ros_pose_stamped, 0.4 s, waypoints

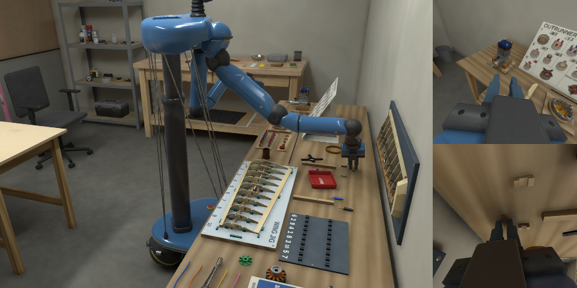R 633 -522 21, 29 22 -93, -85 51 -14, 13. L 467 330 206, 94 0 -34, 0 -100 0, 24. Base. Camera -231 -1797 752, 17 90 -40, 98 -19 -2
right_pose: {position: {x: 0.6334, y: -0.5223, z: 0.0206}, orientation: {x: -0.492, y: 0.851, z: 0.025, w: 0.183}}
right_gripper: {position: 0.0129}
left_pose: {position: {x: 0.4673, y: 0.3295, z: 0.2057}, orientation: {x: -0.820, y: 0.001, z: -0.573, w: 0.001}}
left_gripper: {position: 0.0241}
base: {forward: 0.0000, left: 0.0000, turn_left: 0.000}

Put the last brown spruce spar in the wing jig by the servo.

right_pose: {position: {x: 0.6468, y: -0.4933, z: 0.0718}, orientation: {x: -0.492, y: 0.856, z: 0.006, w: 0.160}}
right_gripper: {position: 0.0289}
left_pose: {position: {x: 0.4673, y: 0.3298, z: 0.2057}, orientation: {x: -0.820, y: 0.001, z: -0.573, w: 0.001}}
base: {forward: 0.0000, left: 0.0001, turn_left: 0.000}
